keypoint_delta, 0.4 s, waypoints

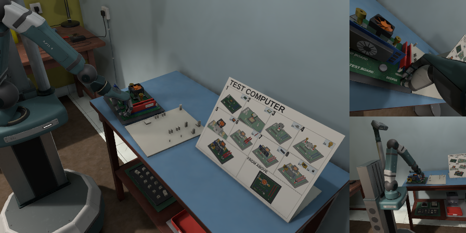R -225 694 975, 3 100 -3, 99 -2 17, 3, tips 15 36 124, 22 56 125, 4 53 124. Base. Camera 735, 0 59 81, 100 0 0

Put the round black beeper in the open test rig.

R502497499500500501491500499t502513497i499493497m500499500 B500500500
